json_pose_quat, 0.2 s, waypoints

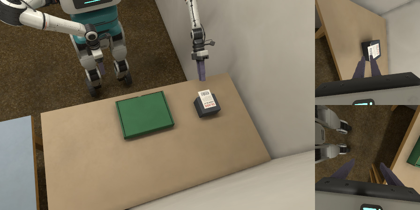R 359 -81 949, 5 0 -100, 100 1 5, 100. L 675 452 965, 78 -10 -62, 61 -8 79, 18. Base. Camera 1084 -145 1959, -33 25 -91, 42 90 10
{"right": {"position": [0.359, -0.081, 0.949], "rotation": [0.018, 0.703, 0.711, 0.018], "gripper": 0.100}, "left": {"position": [0.675, 0.452, 0.965], "rotation": [0.328, 0.677, 0.592, 0.289], "gripper": 0.018}, "base": [0.000, 0.000, 0.000]}

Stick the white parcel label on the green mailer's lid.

{"left": {"position": [0.685, 0.450, 0.957]}}
